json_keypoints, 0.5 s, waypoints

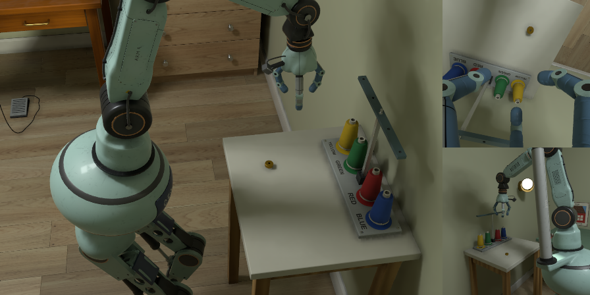R 378 168 293, 9 1 -100, -12 99 0, 68, tips 0 -46 146, 34 20 143, -34 20 144. Base. Camera 405 -953 1198, -14 69 -71, 98 20 0
{"arm": {"points": [367.5, 166.0, 412.3, 383.8, 124.1, 292.7, 372.9, 211.1, 292.9], "thumb": [0.0, -45.8, 146.2], "index": [34.5, 19.9, 143.3], "middle": [-34.4, 20.2, 143.6]}, "base": [0.0, 0.0, 0.000]}

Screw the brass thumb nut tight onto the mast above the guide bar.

{"arm": {"points": [340.1, 169.5, 310.5, 376.9, 137.3, 192.6, 319.0, 201.7, 188.8], "thumb": [0.0, -41.5, 143.7], "index": [36.2, 20.3, 143.9], "middle": [-35.9, 20.3, 143.9]}, "base": [0.1, 0.0, 0.000]}
